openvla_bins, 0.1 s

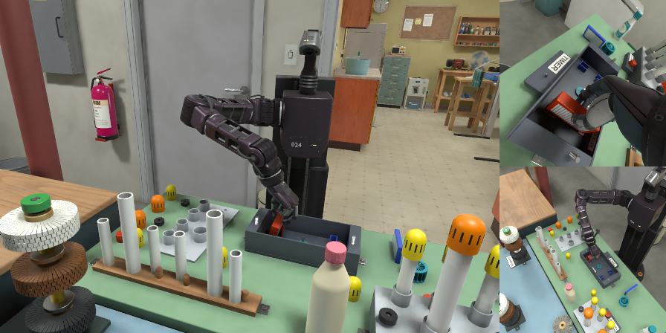R 88 142 936, -21 84 49, 92 34 -21, 17, tips 13 23 104, 20 52 106, 5 53 105, -8 35 47, -18 35 43. Base. Camera 1451, 3 -93 -37

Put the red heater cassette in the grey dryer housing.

128 129 128 127 128 128 6 128 128 128 128 128 128 128 128 128 128 128 128 128 128 128 128 128 128
